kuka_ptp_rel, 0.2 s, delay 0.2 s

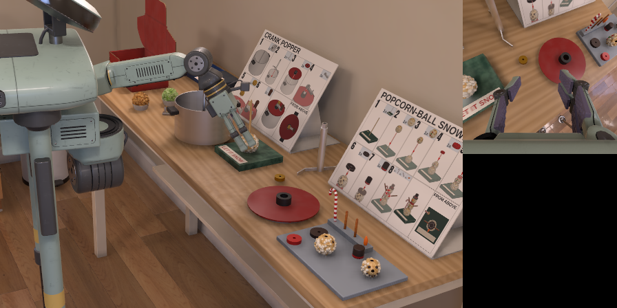R joints -98 98 69 119 65 69 -5, 654 150 135, 47 -36 -81, -39 -91 18, 70. Torso joints 618. Base. Camera 25 -1491 914, 30 85 -42, 95 -32 4

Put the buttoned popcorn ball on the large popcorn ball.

PTP_REL {A1 7.07, A2 0.11, A3 0.13, A4 -1.47, A5 -1.61, A6 2.45, A7 6.30}
